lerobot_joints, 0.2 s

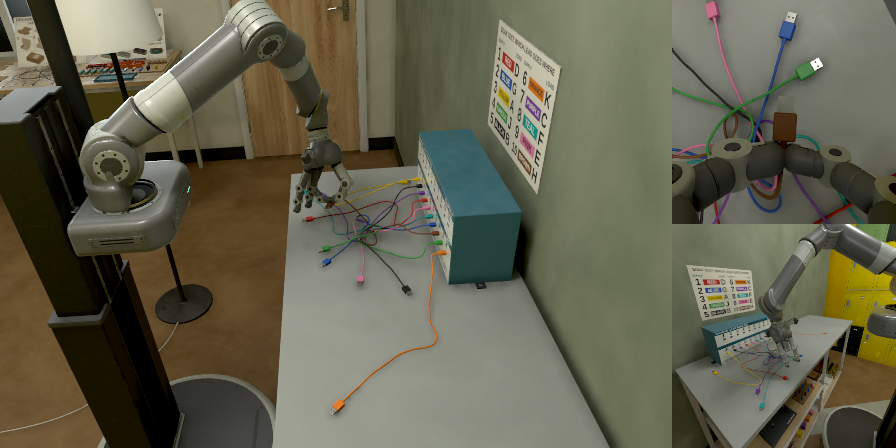R joints -13 53 40 101 141 -78 137, 506 263 115, 13 -40 -91, -85 43 -31, 0, tips 0 -11 159, 30 103 172, 0 9 161, -30 103 172. Torso joints 890. Base. Camera 510 -1015 893, 0 83 -55, 100 -4 -5
{"j1.pos": -12.6, "j2.pos": 53.5, "j3.pos": 39.5, "j4.pos": 101.0, "j5.pos": 140.6, "j6.pos": -78.1, "j7.pos": 137.2, "grip.pos": 0, "thumb_x.pos": 0.0, "thumb_y.pos": -11.1, "thumb_z.pos": 159.4, "index_x.pos": 30.3, "index_y.pos": 103.1, "index_z.pos": 172.3, "middle_x.pos": 0.0, "middle_y.pos": 8.7, "middle_z.pos": 161.4, "ring_x.pos": -30.3, "ring_y.pos": 103.5, "ring_z.pos": 172.1, "t1.pos": 890.1, "forward.pos": 0.0, "left.pos": 0.0, "turn_left.pos": 0.0}

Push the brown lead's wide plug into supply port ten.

{"j1.pos": -13.7, "j2.pos": 50.6, "j3.pos": 38.0, "j4.pos": 105.2, "j5.pos": 134.2, "j6.pos": -78.2, "j7.pos": 136.5, "grip.pos": 0, "thumb_x.pos": 0.0, "thumb_y.pos": 0.9, "thumb_z.pos": 151.3, "index_x.pos": 30.3, "index_y.pos": 103.7, "index_z.pos": 172.0, "middle_x.pos": 0.0, "middle_y.pos": -9.2, "middle_z.pos": 149.9, "ring_x.pos": -30.3, "ring_y.pos": 104.0, "ring_z.pos": 171.9, "t1.pos": 890.2, "forward.pos": 0.0, "left.pos": 0.0, "turn_left.pos": 0.0}
